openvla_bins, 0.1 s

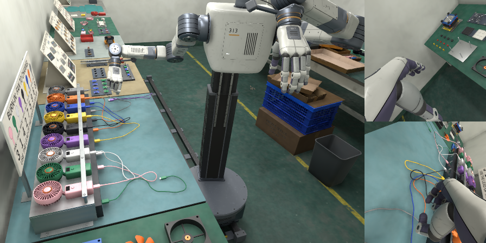R -355 -151 1474, -25 85 46, 34 52 -79, 12, tips 18 28 106, 17 66 108, 6 43 74, -10 40 66, -21 39 60. L 262 -115 747, -5 84 54, -4 -54 84, 96, tips 15 12 123, 21 -106 124, 4 -106 125, -13 -107 122, -28 -104 102. Base. Camera 791, 5 -84 -54

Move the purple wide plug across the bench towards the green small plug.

121 123 145 128 128 128 32 128 128 128 128 128 128 128 128 128 128 128 128 128 128 128 128 128 128 128 128 128 255 128 128 128 128 128 128 128 128 128 128 128 128 128 128 128 128 128 128
